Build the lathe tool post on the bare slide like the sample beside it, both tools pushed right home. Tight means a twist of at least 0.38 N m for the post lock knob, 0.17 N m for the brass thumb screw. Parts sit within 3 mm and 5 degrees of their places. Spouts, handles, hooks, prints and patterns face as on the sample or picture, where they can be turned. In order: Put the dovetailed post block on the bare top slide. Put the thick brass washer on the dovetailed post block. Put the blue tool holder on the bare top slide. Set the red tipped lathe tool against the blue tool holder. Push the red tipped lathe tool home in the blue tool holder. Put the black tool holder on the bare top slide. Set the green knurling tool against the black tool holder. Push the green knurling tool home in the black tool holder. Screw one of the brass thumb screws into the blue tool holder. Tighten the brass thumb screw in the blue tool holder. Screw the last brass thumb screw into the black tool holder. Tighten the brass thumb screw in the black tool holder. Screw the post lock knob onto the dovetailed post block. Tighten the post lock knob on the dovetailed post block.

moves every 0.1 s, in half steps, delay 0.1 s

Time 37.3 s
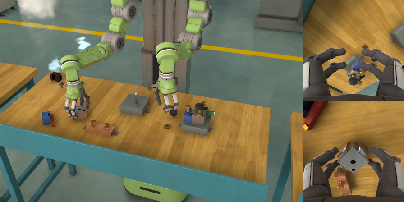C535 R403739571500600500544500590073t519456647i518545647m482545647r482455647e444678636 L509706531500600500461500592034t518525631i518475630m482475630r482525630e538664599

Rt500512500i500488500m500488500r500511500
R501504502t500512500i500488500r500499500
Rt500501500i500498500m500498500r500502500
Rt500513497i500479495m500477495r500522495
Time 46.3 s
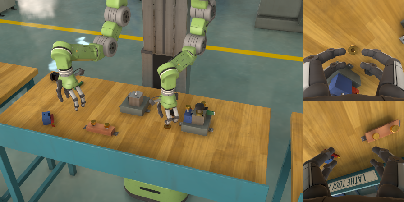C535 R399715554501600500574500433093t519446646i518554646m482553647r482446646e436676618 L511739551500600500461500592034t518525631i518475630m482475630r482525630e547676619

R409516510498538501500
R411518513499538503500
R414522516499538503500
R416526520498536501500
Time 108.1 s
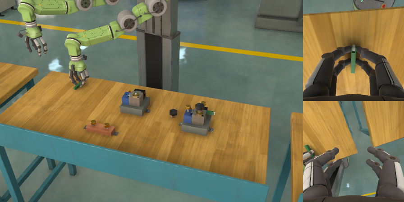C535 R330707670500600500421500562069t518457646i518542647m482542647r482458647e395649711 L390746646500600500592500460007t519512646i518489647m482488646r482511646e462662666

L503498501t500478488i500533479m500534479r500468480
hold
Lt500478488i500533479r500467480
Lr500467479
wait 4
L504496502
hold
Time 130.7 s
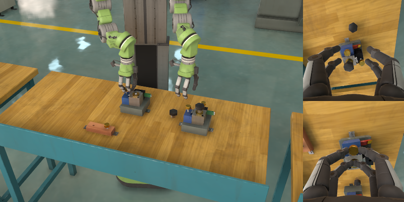C535 R464720589500600500551500586018t518484647i518517647m482505643r482495642e435676658 L533706562500600500553500585064t519540647i518460647m482460647r482540647e531656638

R486500492500620500500i502464481
R482500495500620500500i502464481e500508496
R483500499500620500500i502464481
R482500502500622500500i502464481
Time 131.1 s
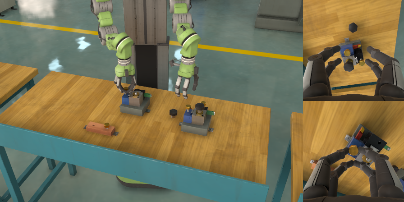C535 R461721587500600501599500516018t518484647i518518647m482505643r482495642e436678657 L533707562500600500553500585064t519540647i518460647m482460647r482540647e531656638

R483500506500620500500i502464481
R483500511500620500500i502464481
R485500514500620500500i502464481e496506512
R489500516500620500500i502464481e493500516
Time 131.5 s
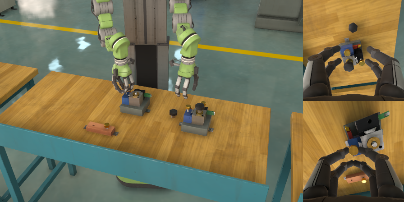C535 R458721588501600500575500434018t518484647i518517647m482505643r482495642e435682657 L533707562500600500553500585064t519540647i518460647m482460647r482540647e531656638

R493500519500620500500i502464481e493498516
R496500519500620500500i502464481e495502515
R498500520501612502500i502464481
R501500516501598502500i502464481
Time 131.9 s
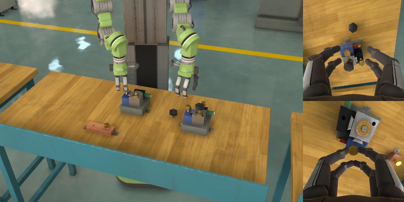C535 R456721591501600500508500400018t518484647i518517647m482505643r482495642e434682661 L533706562500600500553500585064t519540647i518460647m482460647r482540647e531655638

R503500512500570500500i502464481
R501500506500534500500i502464481
R499500503i502464481
Ri502464481
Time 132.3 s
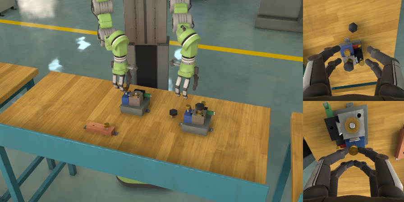C535 R457721593500600500457500410018t518484647i518517647m482505643r482495642e433684662 L533707562500600500553500585064t519540647i518460647m482460647r482540647e531655638

Ri502464481
Rt500514494i501481492m500488494r500511494
R498500501500498500500t500501500i500499500m500499500r500501500
R498500501500496500500t500499500i500501500m500501500r500499500
R498500501500496500500t500499500i500501500m500501500r500499500
R502500499500480500500t500499500i500501500m500501500r500499500
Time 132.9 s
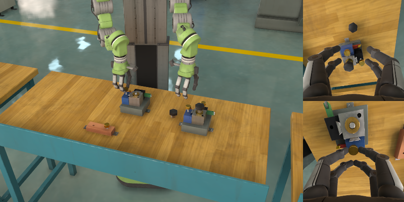C535 R456721593500600500459500409021t518482647i518519647m482506643r482493643e433684662 L533706562500600500553500585064t519540647i518460647m482460647r482540647e531655638

R507500493500448500500t500498500i500502500m500502500r500498500
R514500492500418500500t500493499i500507499m500512501r500489501
R515498493500396500500t500495499i500506499m500514502r500487502
R511498495499386498500i500502500m500512503r500488503
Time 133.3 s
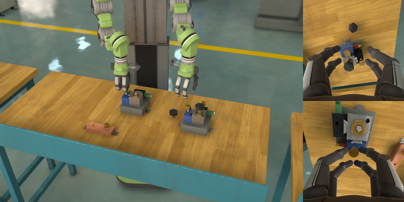C535 R457721592500600500483500401025t518480647i518521647m482508643r482491643e434682661 L533707562500600500553500585064t519540647i518460647m482460647r482540647e531655638

R506498499499382498500t501500500m500507502r500493502
R503498498500382500500m500504501r500496501
R502500499500380500500
R503500498500380500500m500502500
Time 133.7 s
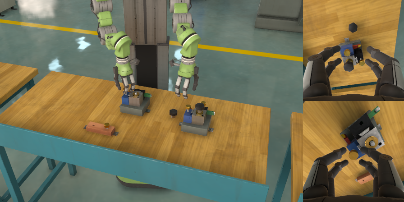C535 R460721591500600501570500428033t518476647i518525647m482522646r482478646e434679660 L533706562500600500553500585064t519540647i518460647m482460647r482540647e531655638

R503498501499382498500
R506498501499382498500
R504500502500382500500
R502498503498382501500
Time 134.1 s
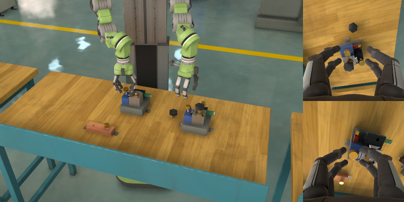C535 R461721590500600501600500507032t519476647i518524647m482524646r482477646e434676660 L533707562500600500553500585064t519540647i518460647m482460647r482540647e531655638

R503498505500382500500
R503500505500380500500e497476507 Le500502500
R503500505499382498500
R501500506499382498500
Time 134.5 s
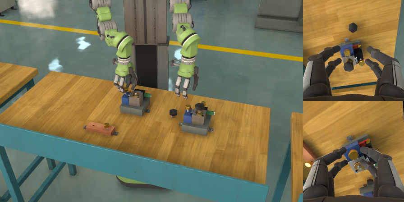C535 R461721591500600501568500574032t519476647i518524647m482524646r482477646e434672661 L533707562500600500553500585064t519540647i518460647m482460647r482540647e531655638

R500500507500382500500
R500498507498382501500
R497498507498382501500
R497498507500380500500
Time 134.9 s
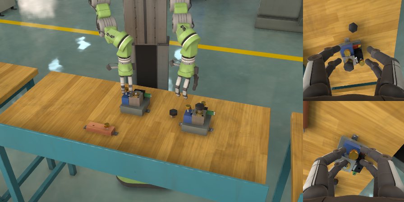C535 R462721591499600500477500597032t519476647i518524647m482524646r482477646e434668663 L533707562500600500553500585064t519540647i518460647m482460647r482540647e531656638

R497498507500382500500
R496500509500382500500
R496500512500382500500
R493498516500388500500
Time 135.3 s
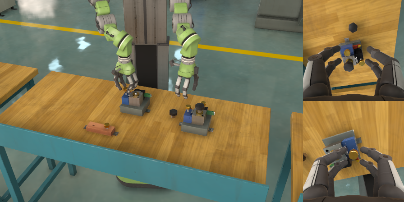C535 R461721593499600500411500545032t519476647i518524647m482524646r482477646e433665664 L533707562500600500553500585064t519540647i518460647m482460647r482540647e531656638

R490498518500402500500
R491500515500432500500
R495500508500468500500
hold
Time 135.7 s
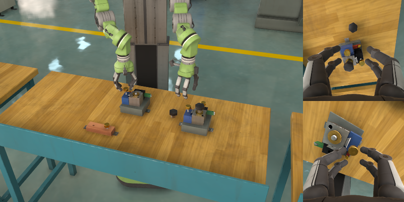C535 R459721596500600500403499478032t519476647i518524647m482524646r482477646e432662668 L533706562500600500553500585064t519540647i518460647m482460647r482540647e531656638

hold
hold
hold
Rt500506500i500494500m500495500r500505500
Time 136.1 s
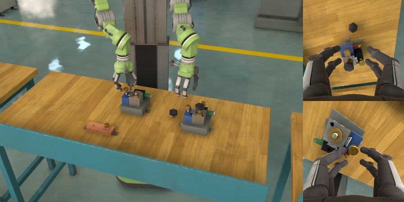C535 R459721596500600500403500474032t519476647i518524647m482524646r482477646e432662668 L533707562500600500553500585064t519540647i518460647m482460647r482540647e531656638

R499498503500502500500t500511500i500488500m500489500r500510500
R499500503500504500500t500506500i500494500m500494500r500505500
Rt500508497i500486495m500488496r500512496
R499500503500504500500t500521489i500469483m500473485r500527485
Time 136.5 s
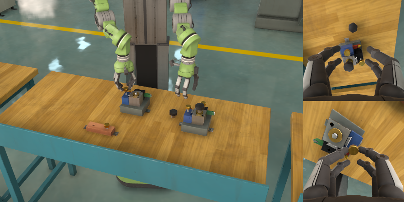C535 R459721596500600500403500476021t519482647i518519648m482516646r482484646e432662668 L533706562500600500553500585064t519540647i518460647m482460647r482540647e531656638

R501500502500510500500t500532481i500456470m500461473r500539473
R507498503499536498500t500533480i500455468r500531477
R509498504499566498500t500534480i500454468m500469479r500531479
R513498501500594500500
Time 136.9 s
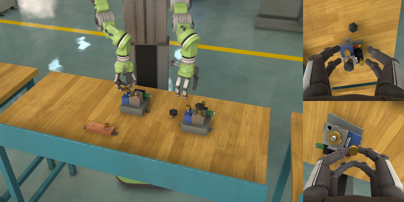C535 R460721596500600500400500494018t519484646i518517646m482505640r482495640e432663668 L533707562500600500553500585064t519540647i518460647m482460647r482540647e531656638

R515498498500610500500
R516498495500616500500m500469478
R514496492500618500500
R511498488500620500500
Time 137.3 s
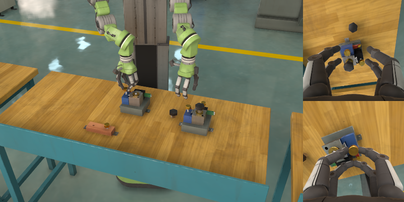C535 R463721595500600500419500559017t519484646i518517646m482505641r482496641e433666665 L533707562500600500553500585064t519540647i518460647m482460647r482540647e531656638

R508498486500618500500
R503496486500618500500
R500498486498620501500
R498498485498620501500
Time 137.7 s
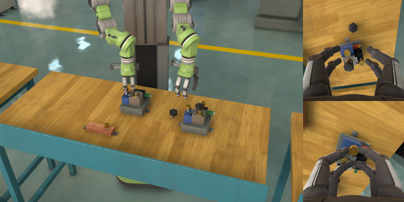C535 R465721591500600500503500600017t519484646i518517646m482505641r482496641e434670661 L533707562500600500553500585064t519540647i518460647m482460647r482540647e531656638

R493498485500618500500
R490498488500618500500
R486496490500618500500
R484498493500618500500
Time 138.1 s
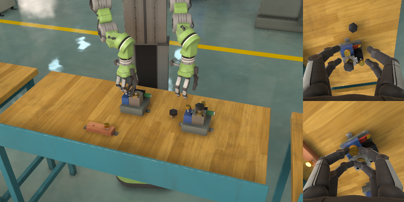C535 R463721588500600500571500570017t519484646i518517646m482505641r482496641e435674658 L533706562500600500553500585064t519540647i518460647m482460647r482540647e531656638

R483498496500618500500
R482498502500620500500
R482498504500620500500
R484498508501618502500
